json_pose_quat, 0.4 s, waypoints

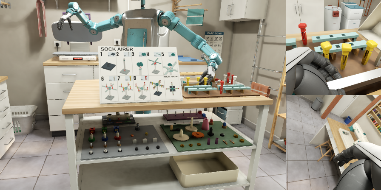R 389 -552 1240, 0 0 -100, 100 0 0, 96, tips 15 -12 123, 21 106 124, 4 106 125. L 300 634 912, 41 -54 -73, -70 -70 12, 15, tips 15 -31 124, 24 -61 125, 6 -62 125. Base. Camera 1633 1085 1208, -80 -53 -27, -56 83 2
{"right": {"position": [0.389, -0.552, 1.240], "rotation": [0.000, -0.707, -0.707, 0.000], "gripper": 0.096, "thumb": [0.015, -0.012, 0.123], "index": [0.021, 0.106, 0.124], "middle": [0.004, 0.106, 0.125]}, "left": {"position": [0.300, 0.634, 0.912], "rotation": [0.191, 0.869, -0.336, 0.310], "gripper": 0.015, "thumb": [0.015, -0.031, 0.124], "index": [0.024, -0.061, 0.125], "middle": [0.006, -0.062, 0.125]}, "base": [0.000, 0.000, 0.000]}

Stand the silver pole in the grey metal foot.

{"left": {"position": [0.295, 0.641, 0.924], "gripper": 0.000, "thumb": [0.017, -0.049, 0.118], "index": [0.023, -0.052, 0.123], "middle": [0.005, -0.052, 0.121]}}
